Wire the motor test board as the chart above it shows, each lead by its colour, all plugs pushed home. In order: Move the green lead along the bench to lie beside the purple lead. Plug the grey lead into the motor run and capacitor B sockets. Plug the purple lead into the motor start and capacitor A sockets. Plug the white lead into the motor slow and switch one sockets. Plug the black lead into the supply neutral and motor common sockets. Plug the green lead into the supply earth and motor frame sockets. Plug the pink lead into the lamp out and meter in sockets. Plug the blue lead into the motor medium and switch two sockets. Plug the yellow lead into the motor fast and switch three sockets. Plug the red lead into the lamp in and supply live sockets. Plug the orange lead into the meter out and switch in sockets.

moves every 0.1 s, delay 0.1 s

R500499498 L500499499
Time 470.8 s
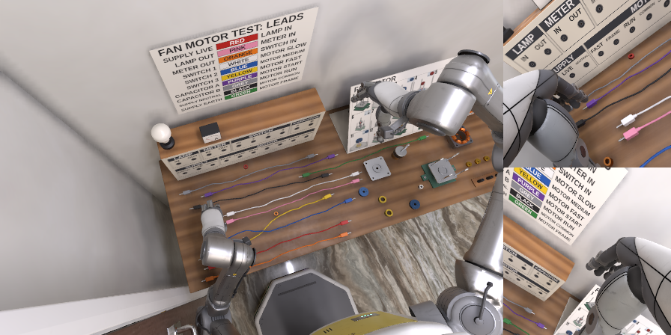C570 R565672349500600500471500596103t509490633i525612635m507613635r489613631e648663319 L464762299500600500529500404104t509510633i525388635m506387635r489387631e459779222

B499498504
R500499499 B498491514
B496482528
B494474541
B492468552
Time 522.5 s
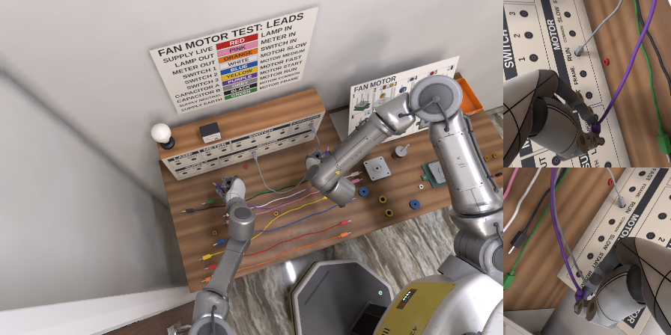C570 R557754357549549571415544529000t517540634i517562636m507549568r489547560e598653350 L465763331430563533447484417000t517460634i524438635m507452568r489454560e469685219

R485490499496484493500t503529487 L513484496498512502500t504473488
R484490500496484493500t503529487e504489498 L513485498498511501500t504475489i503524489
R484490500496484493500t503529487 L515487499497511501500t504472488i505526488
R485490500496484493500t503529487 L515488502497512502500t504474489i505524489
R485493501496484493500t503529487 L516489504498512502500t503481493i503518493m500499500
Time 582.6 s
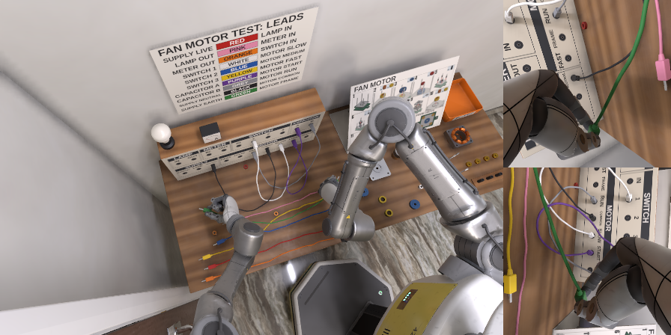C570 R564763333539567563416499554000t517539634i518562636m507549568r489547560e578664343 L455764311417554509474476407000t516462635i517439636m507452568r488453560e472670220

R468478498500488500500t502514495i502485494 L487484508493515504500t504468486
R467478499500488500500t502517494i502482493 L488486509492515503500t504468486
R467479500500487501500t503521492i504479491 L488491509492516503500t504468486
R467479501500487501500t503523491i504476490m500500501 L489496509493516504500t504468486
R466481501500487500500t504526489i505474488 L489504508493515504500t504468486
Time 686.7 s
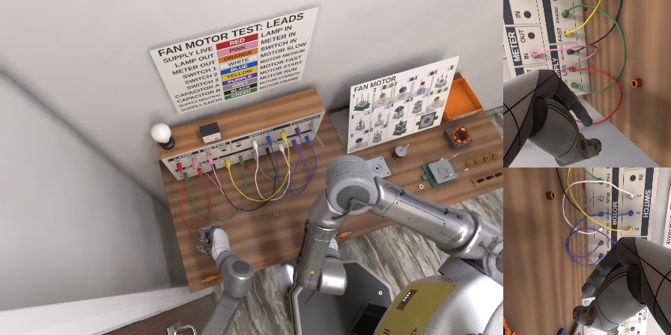C570 R560767296560567543442499581009t516532634i516569636m507547580r490543572e547662302 L449767283421561505488492401009t516468634i517431635m507453580r489456571e463675193

R539522491500517499500 L510519464503483501500
R528525494499516499500 L510517463503483502500
R517527497499514499500 L511515463503483503500
R508523499500511499500 L510515467502486503500e499520499
R504516500500507499500e503522513 L508516474501489502500
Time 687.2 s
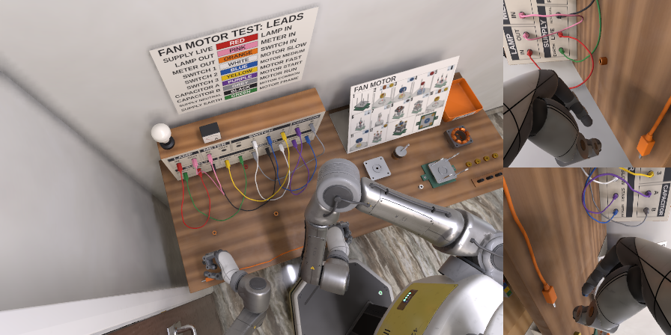C570 R575778292569567526465500594009t516532634i516569636m507547580r490543572e545678307 L453776264422561485517498402009t516468634i517431635m507453580r489456571e461691186

R502508500 L506514485500493502500
L504511493
L502505498500499501500
R501499499500501500500
hold
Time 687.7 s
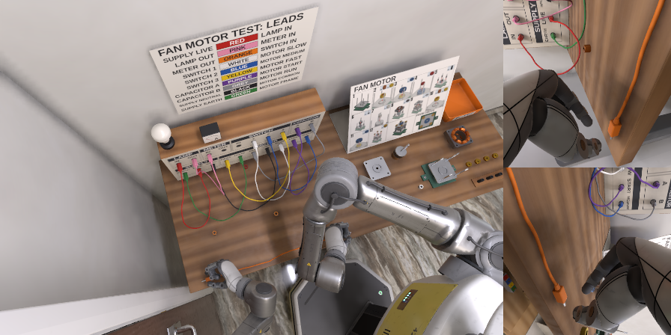C570 R576783292571567522471500596009t516532635i516569636m507547580r490543572e546684310 L455783256423559477529500404009t516468634i517431635m507453580r489456571e461697187

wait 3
R501500500 L502499500
R500500501
R500500501
hold
hold
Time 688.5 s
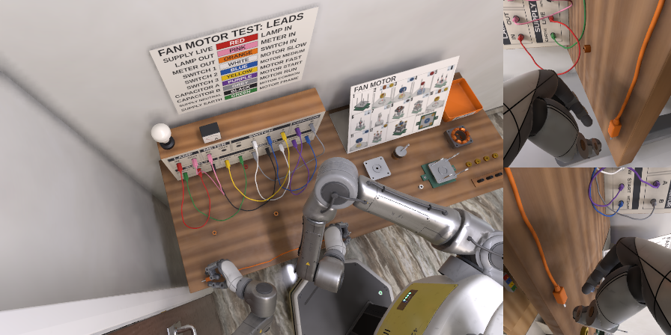C570 R575783292572566521472500596009t516532634i516569636m507547580r490543572e546684310 L455783256423559477529500404009t516468634i517431635m507453580r489456571e461698187

Le500495506
Le500484518
hold
Le504471532
Le508463545
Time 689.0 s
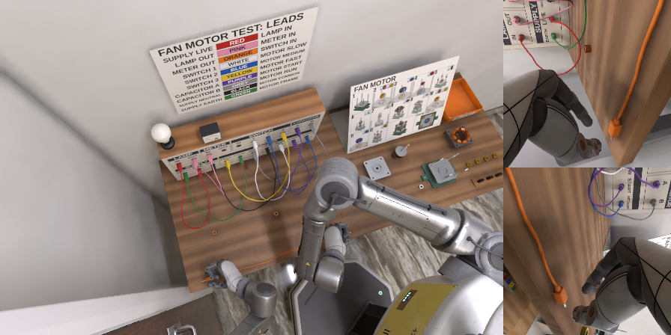C570 R575783292572566521472500596009t516532634i516569636m507547580r490543572e546684310 L455783256422559477528500404009t516468634i517431635m507453580r489456571e461693191

Le510468541
Le508479528
hold
hold
hold
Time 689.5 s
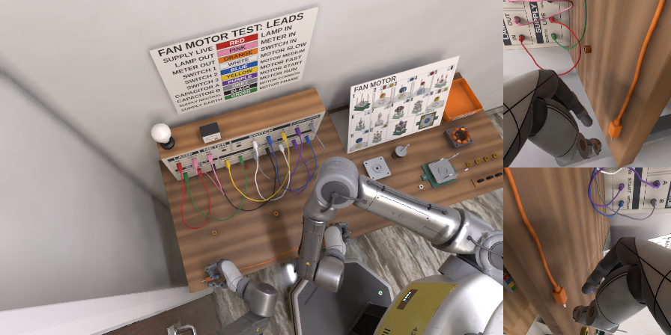C570 R575783292572566521472500596009t516532635i516569636m507547580r490543572e546684310 L455783256422559478528501404009t516468634i517431635m507453580r489456571e465680208

hold
hold
R501503501500500501500 L501501500
R501506500 L500504500e498507497
R501508500 L500507500e497513494
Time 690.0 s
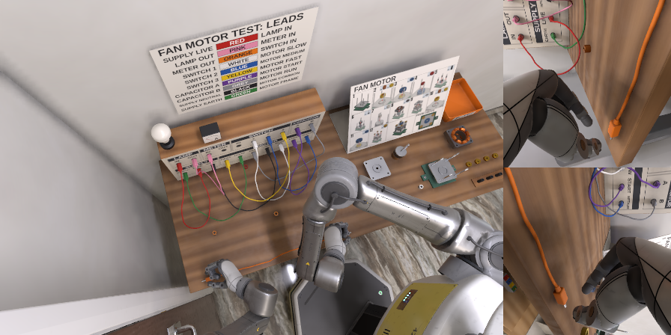C570 R575783292571567521472500596009t516532635i516569636m507547580r490543572e546684310 L455784256423559477529500404009t516468634i517431635m507453580r489456571e465680208

R501509500 L501508500e497514494
R501509500499500501500 L502509500e497515494
R501509500 L502509500e498516495
R502509500e501511503 L501508500e498513495
R502508500e502513506 L501507499e498512494
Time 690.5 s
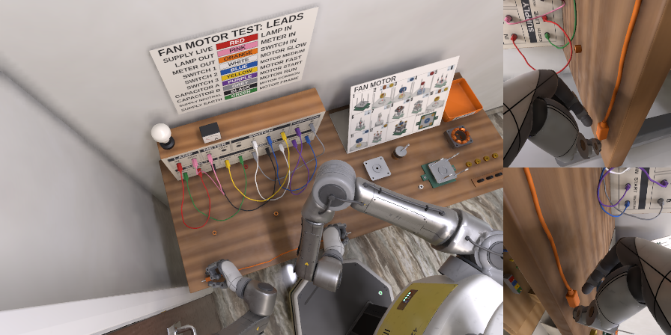C570 R575789292571567521472500596009t516532634i516569636m507547580r490543572e546688310 L454788256423559477529500404009t516468634i517431635m507453580r489456571e464687205

R501505501e504512508 L501505500e497512492
R501504500e504511508 L502504500e498512494
R501502500 Le499507497
R502501500500500500500
L501499500
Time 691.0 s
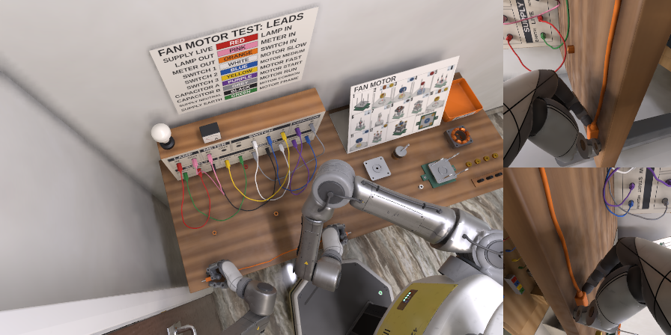C570 R575791292571567521472500596009t516532634i516569636m507547580r490543572e547693313 L454792256423559477529500404009t516468634i517431635m507453580r489456571e463693201

hold
Ri500499500
hold
Rt501504500i501496500 Lt500497500i500503500
Rt501506500i501494500 Lt501495500i500505500e499505494
Ri501493500
Rt501506499i501492499 Lt501496500i501505500
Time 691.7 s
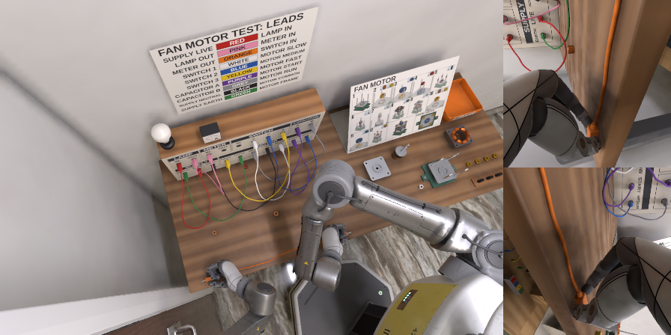C570 R575791292571567521472500596006t516535635i516568636m507547580r490543572e547694313 L454792256423559477529500404005t516465634i517434636m507453580r489456571e462694200

Rt501507499i501491499 Lt501496500i501505500
Ri501491499 Lt500499500i500502500
Rt500505498i501491497 Lt501489496i502512495m500500499r500500498
Rt501516494i503481492m500500497r500500497 Lt502478491i504522490m500500497r500500497
Rt503526489i506471486 Lt502478491i504520491m500500496r500500497
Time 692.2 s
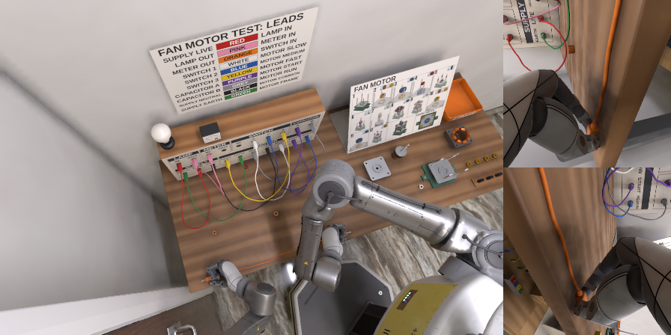C570 R575791292571567521472500596001t516538635i517564637m507547580r490543572e547693313 L454791256423559477529500404001t516463634i517437636m507453580r489456571e462694200

Rt503528488i506468485m500500496r500500497 Lt501488496i502511496r500500497
Rt503528488m500500497r500500497 Lt501486495i502514494m500500497r500500497
Rt503527488m500500497r500500497 Lt501483494i502518493m500500497r500500497e499506494
R502500499499499500500t503527488m500500497r500500497 L501497500t501484495i502516494m500500497r500500497
R501498499499498500500t503527488m500500497r500500497 L502493500t501488496i502512496m500500497r500499497e499502492
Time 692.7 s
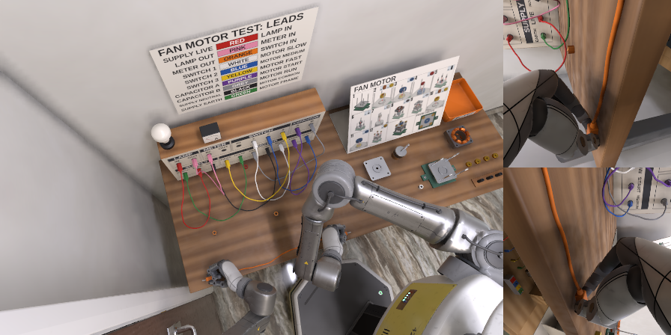C570 R575791292571567522471499596000t517540634i517563636m507547575r490543566e547694313 L454792256423559477529500404000t517461634i517438635m507453574r489456565e462695198

R501494499500496500500t503527488m500500497r500501497 L502485502t501488496m500500497r500499497e498498486
R502489498500493501500t502524490i505472487m500500497r500501497 L502479502499501500500t501488496m500500497r500499497e498496484
R501484499500490501500t501516494i503480492m500500497r500501497 L503474505498503500500t501488496m500500497e498495482
R500480501500488500500t501512496i502484494m500500497 L502470511498506501500t501488496m500499498r500499498e498496481
R499478503500487500500t501512496m500501497r499501499 L502470517497510502500t501487496i502514495m500499498e499490487
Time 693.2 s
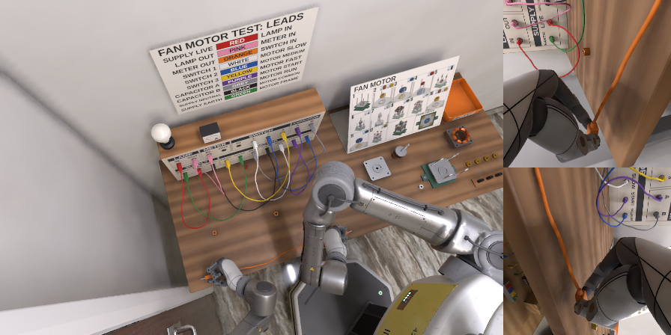C570 R574786292567568530459500591000t517539634i517563636m507547570r490544561e546689310 L455781258422559478525498403000t517462634i517438635m507453569r489455561e461694191

R496476507500486500500t501514495i503483494r499502499 L501471523496514503500t502484495i503516494r500499499
R494476511500486500500t501515495 L501471527495516503500t502481493i504519492
R493476515500486500500t502518494i504481493 L501472528495516503500t502478491i504522490
R492476517500486500500t502521493i504478491 L501473527495517503500t503476490i504525489
R491476519501486500500t503523491i504475489 L500472527495517503500t503473489i502527487e503471503
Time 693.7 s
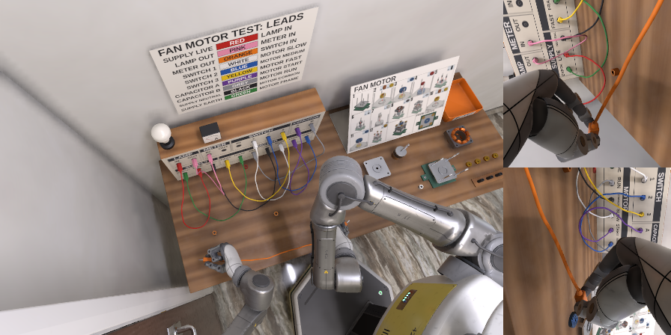C570 R571773298557568547437500577000t517539634i519562636m507548568r489546560e546675308 L455766272416553496499490401000t517461634i521438635m507452568r489454560e461684189

R491476520501486500500t503526489i503472486 L500472528495517503500t503474489
R491476520500486500500t503528487i505469485 L502474529495517502500t503473488
R491476520500486500500t503528487i506470485 L503476529494517502500t503473488
R491476520501486500500t503528487 L503477531494517502500t503474488
R490477521500486501500t503528488 L504480533495517502500t503474488e506482513
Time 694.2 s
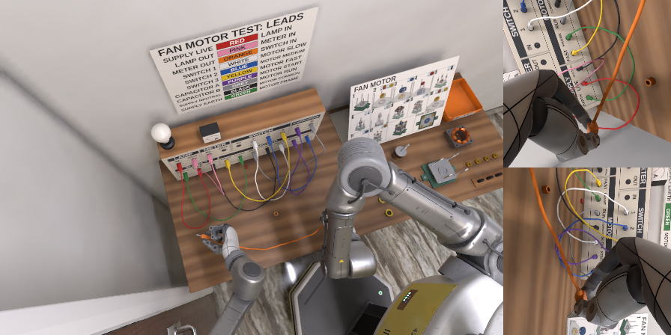C570 R564760310543567560418500558000t517539634i518562636m507548568r489546560e553656311 L455752288415549518468478408000t517461634i517438635m507452568r489454560e464669191

R489478522500486501500t503528488 L506483533495517502500t503474489e507483517
R488480522500486500500t504528488 L507484534495516503500t503474489
R487482522500486500500t504528488 L507484535495516503500t503474489
R485483523500486501500t504528488 L507484534495517502500t503474489
R485484523500486501500t504528488 L507485534494517502500t503474489
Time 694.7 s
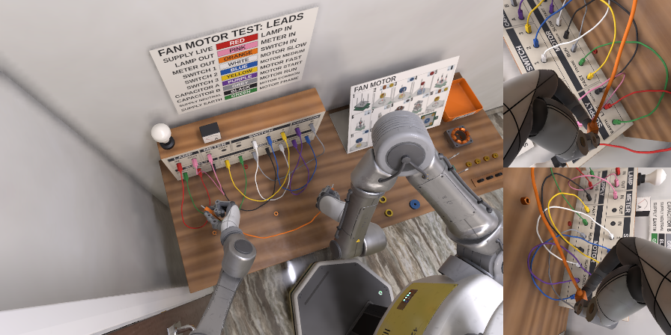C570 R556749323525567569406500534000t517539634i517562636m507548568r489546560e567638316 L459743308421547539443467424000t517461633i517438635m507452568r489454560e468660200

R484484523500486501500t504528488 L510489533494517503500t503474489
R484485524500486501500t504528488 L513495532495517503500t503474489
R484487524500486500500t504528488e540491528 L516501531495517502500t503474489
R483490522500486500500t504528488e545502539 L518507530495516502500t503474489
R481495522500486501500t504528488e544511541 L519510530495516503500t503474489
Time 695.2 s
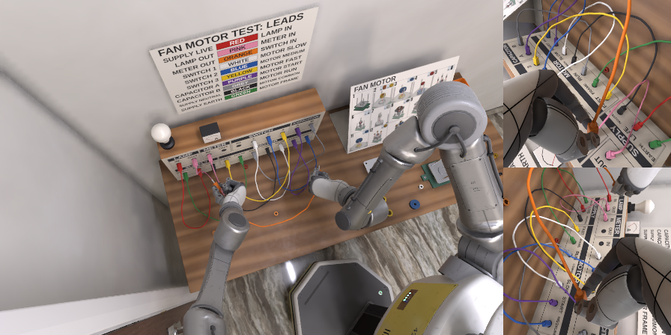C570 R546741336506567574400501508000t517539634i517562636m507548568r489546560e586627325 L466741327434549557425457450000t517461633i517438635m507452568r489454560e473656213

R480499520500485501500t504528488e540518539 L519512530495516502500t503474489
R478503518500485501500t504528488e534523536 L515512529496513502500t503474489
R476507516499486501500t504528488e527528533 L509512529497510502500t503474489
R478509513499488501500t504528488e521528528 L503512528498507501500t503474489
R481509511500489501500t504528488e516526522 L497511525t503474489
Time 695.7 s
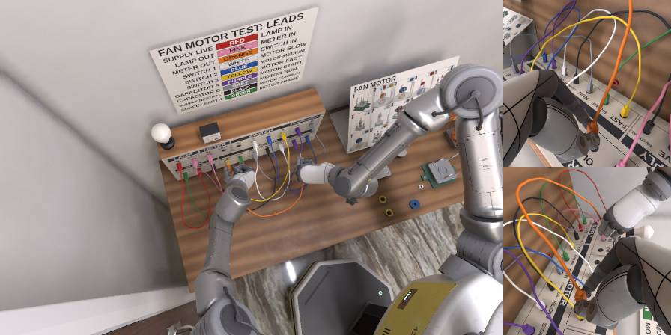C570 R533743347487567573402500482000t517539634i517562636m507548568r489546560e606636344 L474748344447551568417450473000t517461633i517438635m507452568r489454560e479662229

R486507508500491501500t504528488e512521516 L495508519t503474489
R491504504499494501500t504528488e508516511 L496505512t503474489
R495502500t504528488e504511507 L498502505t503477491i505524489
Rt503525490i505473488e501506504 L500500501t502485495i503516494m500499499
R499500499500499500500t502517494i503481493 Lt501490497i502512496
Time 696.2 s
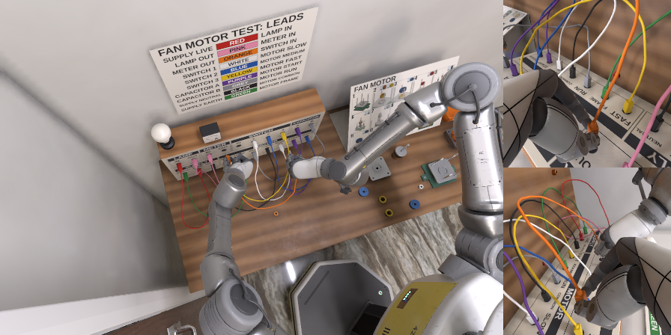C570 R527746350478567571404500471000t517539634i517562636m507548568r489546560e612645351 L472752353448552568417450475000t517461633i517438635m507452568r489454560e482670238

R500499499t502513496i502486495 Lt501489497
Rt502513496 Lt501488497m500500501
Lt501488496
R500499498 L500498498
R499498497 L498498497
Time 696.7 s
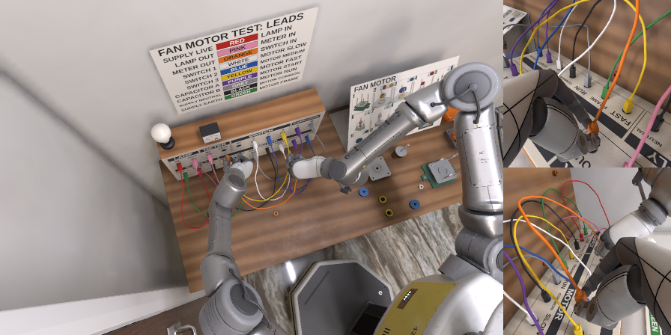C570 R527746351478567571405500470001t517538634i517562636m507548568r489546560e613645352 L472752353448552568417450474001t517462634i517438635m507451568r489454560e482670238

R499498497 L498499497
hold
hold
hold
L500499500
L500499502
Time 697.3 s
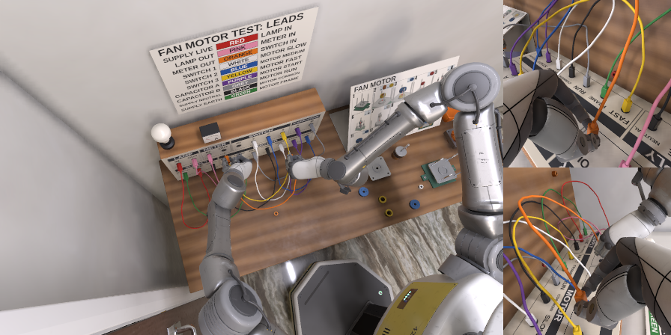C570 R527746350478567571405500470001t517538634i517562636m507548568r489546560e612645351 L472752353448552568417450474001t517462634i517438635m507451568r489454560e482670237

L500499503
L499499503
L499499503
L499499503
L500499501
